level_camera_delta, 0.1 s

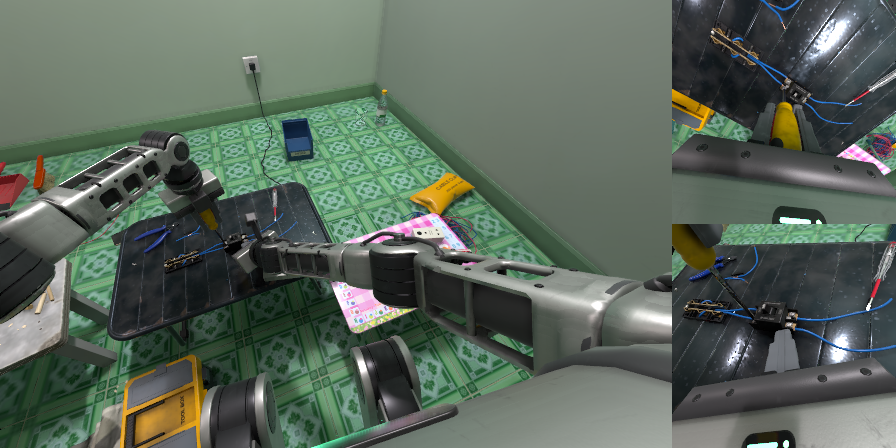R -249 587 405, -59 60 54, 68 0 73, 0. L -307 479 403, 1 100 2, 70 -2 71, 27. Base. Head -15 50. Camera 889, 0 77 64, 100 0 0

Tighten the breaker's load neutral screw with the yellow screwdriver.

R500500500 L499504499500535501473 B500500500
